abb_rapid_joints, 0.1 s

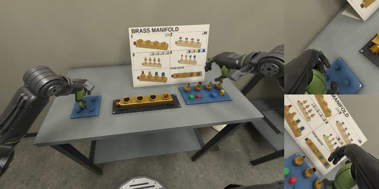R joints 21 75 -2 122 62 -65 15, 478 -372 1026, 32 -11 -94, 92 28 28, 44, tips 15 17 124, 24 76 125, 6 77 125, -10 41 66, -21 39 60. L joints 46 40 -32 124 42 -102 38, 464 189 949, 1 4 -100, -99 16 -1, 22, tips 16 -21 107, 17 -73 108, 6 -43 74, -10 -40 66, -21 -39 59. Torso joints 378. Base. Head -7 47. Camera 100 -11 1346, 67 -8 -74, -12 -99 0
T_ROB_R: MoveAbsJ [20.6,75.0,-1.5,121.5,62.3,-65.3,15.0], vmax, fine, tool0;
T_ROB_R: g_MoveTo 44.4;
T_ROB_R: Set_thumb [15.0,17.2,123.9];
T_ROB_R: Set_index [23.8,76.4,125.4];
T_ROB_R: Set_middle [6.0,76.9,125.0];
T_ROB_R: Set_ring [-9.9,40.6,66.4];
T_ROB_R: Set_little [-21.4,39.1,60.1];
T_ROB_L: MoveAbsJ [45.6,39.6,-32.5,124.5,41.6,-102.0,38.1], vmax, fine, tool0;
T_ROB_L: g_MoveTo 21.9;
T_ROB_L: Set_thumb [16.5,-21.0,106.7];
T_ROB_L: Set_index [16.5,-72.6,107.6];
T_ROB_L: Set_middle [6.3,-43.2,74.3];
T_ROB_L: Set_ring [-10.1,-39.9,66.1];
T_ROB_L: Set_little [-21.3,-39.3,59.2];
Set_torso [378.0];
Set_base [0.0,0.0,0.0];
Set_head [-7.0,47.3];

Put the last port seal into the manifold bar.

T_ROB_R: MoveAbsJ [20.8,74.9,-1.7,121.5,62.2,-65.4,15.0], vmax, fine, tool0;
T_ROB_R: g_MoveTo 45.0;
T_ROB_R: Set_thumb [15.2,17.2,123.8];
T_ROB_R: Set_middle [6.5,76.8,125.1];
T_ROB_R: Set_ring [-10.1,40.0,66.4];
T_ROB_R: Set_little [-20.8,38.9,59.7];
T_ROB_L: MoveAbsJ [41.3,43.3,-29.0,124.4,41.0,-100.6,41.4], vmax, fine, tool0;
T_ROB_L: g_MoveTo 22.2;
T_ROB_L: Set_thumb [16.3,-20.6,106.4];
T_ROB_L: Set_index [16.7,-72.9,107.8];
T_ROB_L: Set_middle [6.3,-43.2,73.8];
T_ROB_L: Set_ring [-10.2,-40.3,65.5];
T_ROB_L: Set_little [-21.0,-39.3,59.2];
Set_base [-0.1,-0.2,0.0];
Set_head [-7.1,47.3];
